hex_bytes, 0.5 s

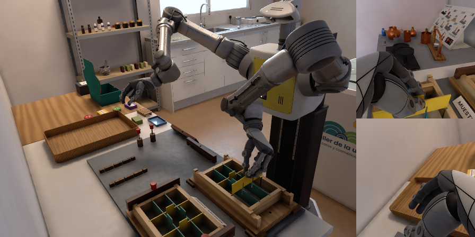R -252 424 1085, -54 57 -61, -75 0 66, 30, tips 15 28 134, 25 73 135, 7 74 135, -11 44 71. L 194 540 693, -44 80 -39, -59 7 81, 0, tips 17 -42 134, 25 -57 136, 7 -57 135, -11 -47 60. Base. Camera 1449, -3 43 90, 100 6 0

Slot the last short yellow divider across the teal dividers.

800800800800800800B6B8008008008008008008008008008008008007E38078358097F583DFFF7F3801800800800800800800800800800800800800800
